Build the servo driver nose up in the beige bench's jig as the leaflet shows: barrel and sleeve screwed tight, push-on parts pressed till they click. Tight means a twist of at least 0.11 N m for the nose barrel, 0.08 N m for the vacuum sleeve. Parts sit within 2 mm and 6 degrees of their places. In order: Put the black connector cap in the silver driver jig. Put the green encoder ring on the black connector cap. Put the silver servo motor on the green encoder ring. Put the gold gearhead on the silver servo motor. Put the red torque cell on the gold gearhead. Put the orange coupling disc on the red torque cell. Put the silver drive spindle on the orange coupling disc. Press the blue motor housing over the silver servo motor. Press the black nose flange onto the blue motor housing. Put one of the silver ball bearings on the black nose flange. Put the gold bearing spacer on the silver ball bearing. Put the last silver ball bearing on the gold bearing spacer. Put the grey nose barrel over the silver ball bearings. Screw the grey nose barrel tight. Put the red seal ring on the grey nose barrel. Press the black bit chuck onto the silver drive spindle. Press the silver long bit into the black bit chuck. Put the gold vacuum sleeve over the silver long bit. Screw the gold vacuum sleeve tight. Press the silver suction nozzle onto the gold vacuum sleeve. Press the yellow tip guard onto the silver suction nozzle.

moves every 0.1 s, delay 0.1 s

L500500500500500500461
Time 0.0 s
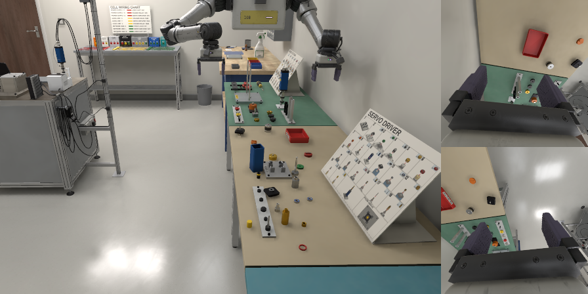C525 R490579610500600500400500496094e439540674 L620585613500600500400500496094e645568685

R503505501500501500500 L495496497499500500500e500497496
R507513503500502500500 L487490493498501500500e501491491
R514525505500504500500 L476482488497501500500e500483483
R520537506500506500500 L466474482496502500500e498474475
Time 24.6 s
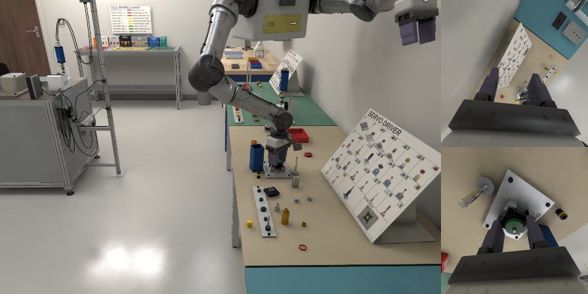C525 R557647530500600500427500432043e487558521 L631527468516593468408502460055e633503562

R501477520500499500500
R502480537500497500500
R503489549500497500500e504509505
R503497553500497501500e509515509
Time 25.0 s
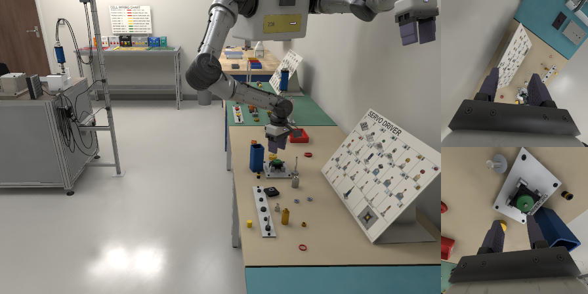C525 R558638544500600500429500430048e486559522 L631527468516593468408502460055e633503562

R503501554501497501500e511519513
R503502555501497500500e512521515
R503502554500497500500e513523517
R502501553500497500500e515523520
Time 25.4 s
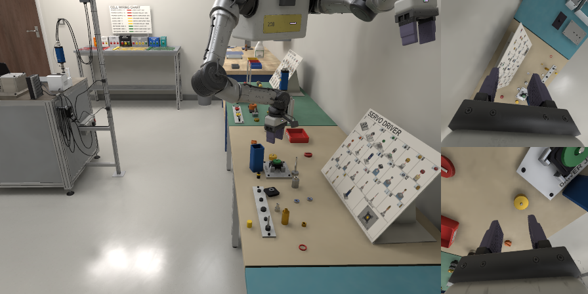C525 R559639568500600500432500426048e492568528 L631527468516593468408502460055e633503562

R503502553500497500500e516523522
R503503553500497500500e517524525
R503504554500497500500e518524527
R503505554500497500500e519524530
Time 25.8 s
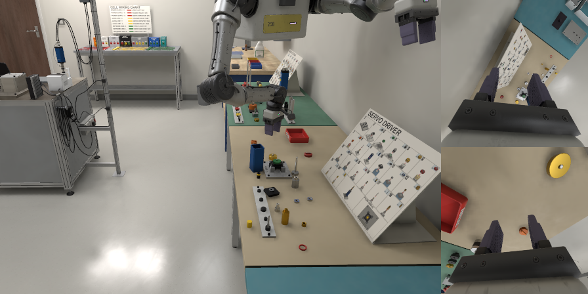C525 R560640592500600500436500424048e499578539 L631526468516593468408502460055e633503562

R503505553500497500500e519523532
R502505553500497500500e518521534
R502505553500497500500e518519536
R503505553500497500500e518517538
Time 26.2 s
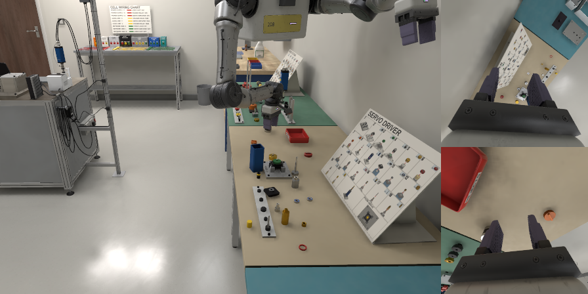C525 R561642615500600500439500421048e507588554 L631526468516593468408502460055e633503562

R503505549500497500500e516514537
R502505545501497500500e514511534
R502503533
R501502519500499500500
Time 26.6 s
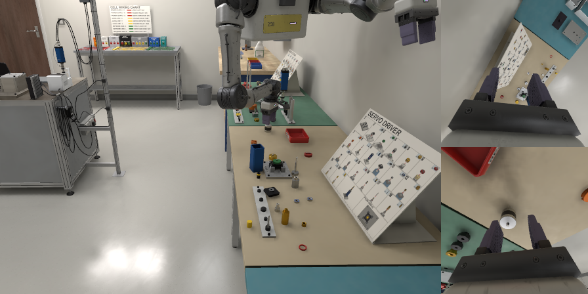C525 R562644634500600500442500419048e513593568 L631527469516593468408502460055e633503562

R500501508
hold
hold
R500505498
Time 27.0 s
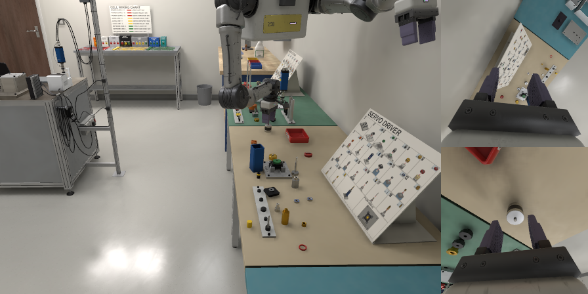C525 R562645636500600500442500418048e514593570 L631526468516593468408502460055e633503562

R501511497
R500517497
R500520499
R500517500
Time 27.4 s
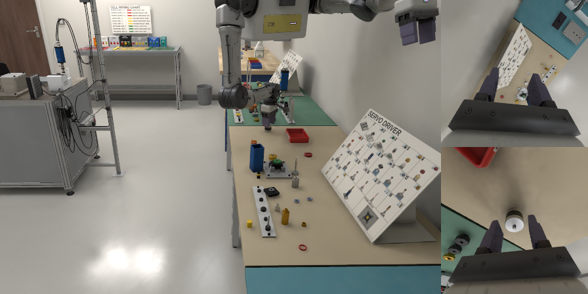C525 R562651635500600500442500418048e513593571 L631526468516593468408502460055e633503562

R500510500
R500504500
hold
R500500500
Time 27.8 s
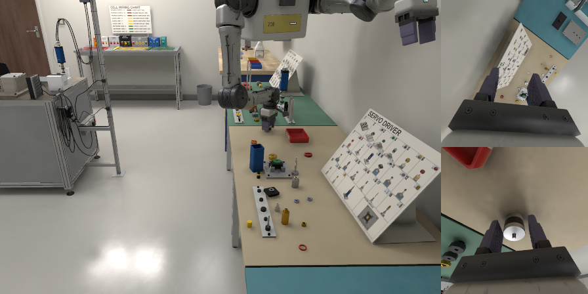C525 R562654635500600500442500418048e513594572 L631526468516593468408502460055e633503562

R500500500500500500474
hold
hold
hold
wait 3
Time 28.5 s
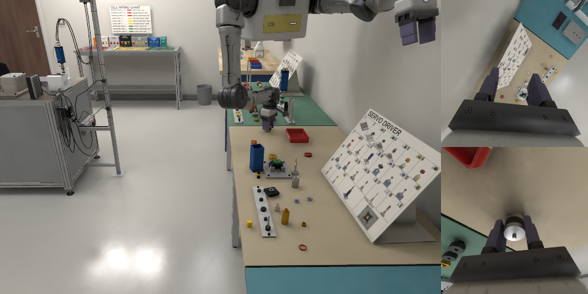C525 R562654635500600500442500418034e513594572 L631526468516593468408502460055e633503562

hold
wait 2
R500494494e502498492
R499488487
R499488470
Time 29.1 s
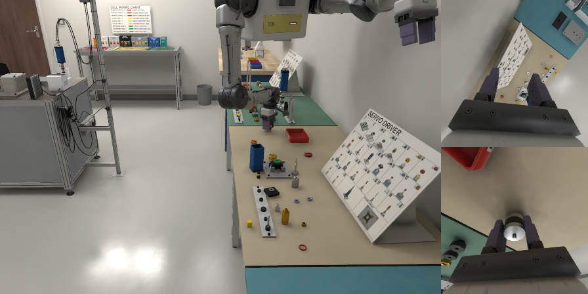C525 R562652633500600500443500418034e513593568 L631526468516593468408502460055e633503562

R498490456
R497491449e487485459
R497492449e487482459
R498493449e486481462
